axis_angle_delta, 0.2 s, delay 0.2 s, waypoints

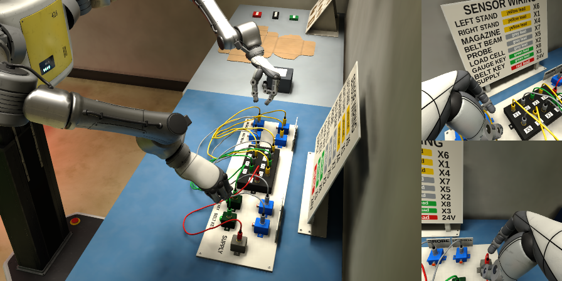R 729 -281 182, 21 37 -90, 90 -44 3, 11, tips 15 31 134, 17 70 136, 7 47 80, -11 43 71. L 760 210 185, -11 -41 -91, -98 17 4, 11, tips 15 -31 134, 16 -70 135, 7 -47 80, -11 -43 71. Base. Camera 908 -1108 926, -20 80 -57, 97 24 1

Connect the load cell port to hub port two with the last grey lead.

right position: -6.7 -2.4 0.3; rotation: -0.19 0.15 0.97 8.1; gripper: 1.2; thumb: 0.0 0.0 0.0; index: 0.0 0.0 0.0; middle: 0.0 0.0 0.0; ring: 0.0 0.0 0.0
left position: -8.2 5.4 0.2; rotation: 0.29 -0.08 0.95 5.1; gripper: 1.1; thumb: 0.0 0.0 0.0; index: 0.0 0.0 0.0; middle: 0.0 0.0 0.0; ring: 0.0 0.0 0.0
base: 0.0 0.0 0.0
